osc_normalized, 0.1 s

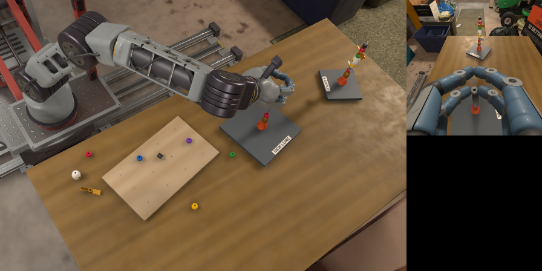R 863 426 212, -5 85 -53, 100 6 0, 0, tips 18 -7 146, 18 7 146, -18 12 147, -18 -12 146. Camera 1207 -160 1011, -35 37 -86, 58 81 11

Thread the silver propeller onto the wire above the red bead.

[0.000, 0.000, -0.020, 0.000, 0.000, 0.000, 1.00, 0.000, 0.000, 0.000, 0.000, 0.000, 0.000, 0.000, 0.000, 0.000, 0.000, 0.000, 0.000]
